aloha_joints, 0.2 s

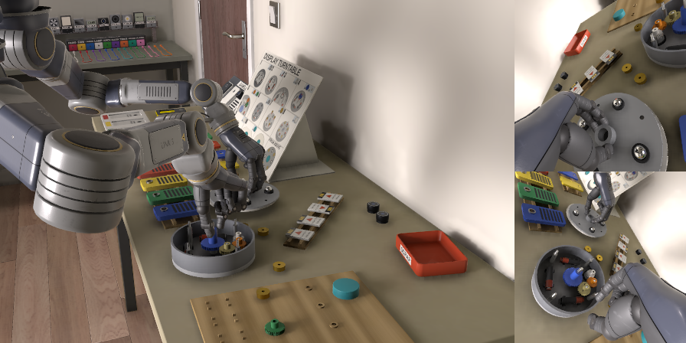R joints 50 80 -104 112 66 -45 16, 424 -75 109, -1 0 -100, 60 80 -1, 10, tips 15 29 125, 15 64 125, 6 44 74, -10 40 66, -21 39 60. L joints 64 57 -86 84 75 -57 -32, 521 242 46, 0 1 -100, -71 71 1, 24, tips 15 -27 124, 24 -66 125, 5 -65 125, -10 -43 56, -22 -42 51. Torso joints 588. Base. Camera 344 -1062 596, 15 92 -36, 99 -17 -2
[1.123, 0.994, -1.506, 1.473, 1.306, -1.002, -0.550, 0.25, 0.015, -0.027, 0.124, 0.024, -0.066, 0.125, 0.005, -0.065, 0.125, -0.010, -0.043, 0.056, -0.022, -0.042, 0.051, 0.872, 1.402, -1.823, 1.955, 1.148, -0.784, 0.285, 0.11, 0.015, 0.029, 0.125, 0.015, 0.064, 0.125, 0.006, 0.044, 0.074, -0.010, 0.040, 0.066, -0.021, 0.039, 0.060, 0.588, 0.000, 0.000, 0.000]

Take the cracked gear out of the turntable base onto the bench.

[1.125, 0.994, -1.507, 1.477, 1.305, -1.003, -0.548, 0.09, 0.015, -0.055, 0.114, 0.021, -0.052, 0.120, 0.005, -0.050, 0.118, -0.010, -0.043, 0.055, -0.021, -0.041, 0.052, 0.732, 1.377, -1.807, 1.833, 1.182, -0.760, 0.221, 0.11, 0.015, 0.029, 0.125, 0.015, 0.064, 0.125, 0.006, 0.044, 0.075, -0.010, 0.040, 0.066, -0.021, 0.039, 0.059, 0.588, 0.000, 0.000, 0.000]
